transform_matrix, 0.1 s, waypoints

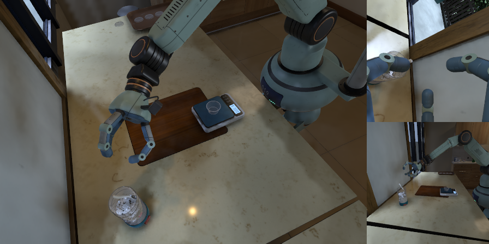R 690 239 265, 60 71 -36, 79 -44 43, 54, tips 0 -35 136, 31 18 137, -31 17 137. Camera 606 503 659, -17 -58 -79, -92 38 -8
matrix: -0.149 0.788 0.598 0.690 0.546 -0.439 0.714 0.239 0.825 0.433 -0.364 0.265; gripper: 0.054; thumb: 0.000 -0.035 0.136; index: 0.031 0.018 0.137; middle: -0.031 0.017 0.137

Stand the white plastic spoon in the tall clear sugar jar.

matrix: -0.156 0.785 0.600 0.689 0.536 -0.443 0.719 0.236 0.830 0.433 -0.352 0.269; thumb: 0.000 -0.034 0.136; index: 0.031 0.017 0.137
